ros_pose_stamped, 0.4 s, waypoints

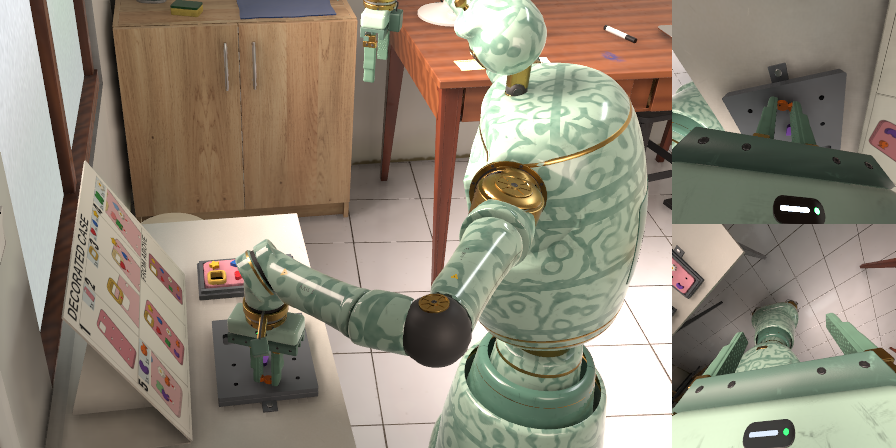R 413 -174 321, 0 0 -100, 0 -100 0, 110. L 435 445 34, 0 0 -100, 100 0 0, 19. Base. Camera 97 1378 984, 20 -81 -55, -97 -26 3
right_pose: {position: {x: 0.4130, y: -0.1744, z: 0.3206}, orientation: {x: 1.000, y: 0.000, z: -0.001, w: 0.000}}
right_gripper: {position: 0.1100}
left_pose: {position: {x: 0.4347, y: 0.4448, z: 0.0337}, orientation: {x: -0.707, y: -0.707, z: -0.001, w: 0.001}}
left_gripper: {position: 0.0193}
base: {forward: 0.0000, left: 0.0000, turn_left: 0.000}

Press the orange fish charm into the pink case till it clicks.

right_pose: {position: {x: 0.4131, y: -0.1744, z: 0.3206}, orientation: {x: 1.000, y: 0.000, z: -0.001, w: 0.000}}
left_pose: {position: {x: 0.4408, y: 0.4254, z: 0.0587}, orientation: {x: -0.738, y: -0.675, z: -0.001, w: 0.001}}
left_gripper: {position: 0.0000}
